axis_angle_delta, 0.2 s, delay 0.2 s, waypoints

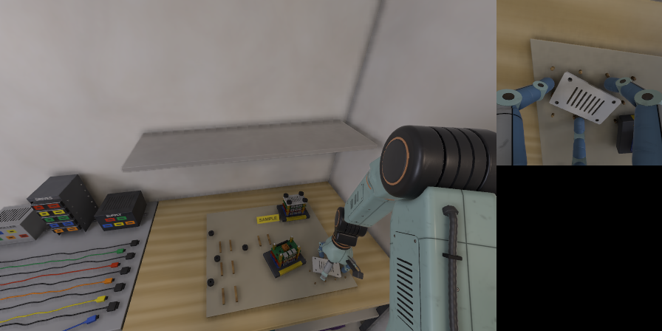R 380 -163 27, 1 0 -100, 38 92 0, 80, tips 0 -48 147, 42 24 147, -41 24 147. Base. Camera 56 195 734, 81 -14 -56, -17 -99 0

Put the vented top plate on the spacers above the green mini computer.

position: 0.0 0.0 0.0; rotation: 0.98 -0.12 -0.15 0.4; gripper: 5.0; thumb: 0.0 1.2 0.0; index: -1.0 -0.6 0.0; middle: 1.0 -0.6 0.0
base: 0.0 0.0 0.0
